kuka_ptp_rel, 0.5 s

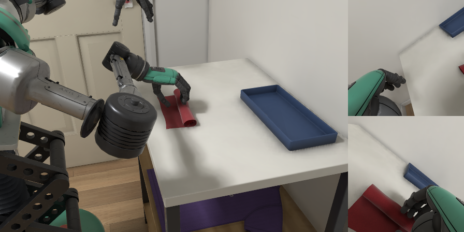R joints 75 33 -84 122 13 -96 89, 502 -36 33, 28 -4 -96, 95 -12 28, 31, tips 15 24 124, 22 70 126, 4 70 125, -13 70 122, -28 72 109. L joints 81 67 -43 133 70 -97 56, 450 211 219, 0 0 -100, -100 0 0, 96, tips 15 12 123, 21 -106 124, 4 -106 125, -12 -107 122, -28 -104 102. Torso joints 180. Base. Camera 229 -871 490, 27 82 -50, 94 -33 -3

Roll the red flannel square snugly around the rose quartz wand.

R: PTP_REL {A1 0.40, A2 -0.34, A3 -0.21, A4 2.88, A5 0.38, A6 -3.13, A7 0.88}
R: GRIP(29.6)
R: SET_index({index_x -1.0, index_y 0.0, index_z -0.9})
L: PTP_REL {A1 -0.06, A2 0.09, A3 0.02, A4 0.12, A5 0.01, A6 0.05, A7 0.06}
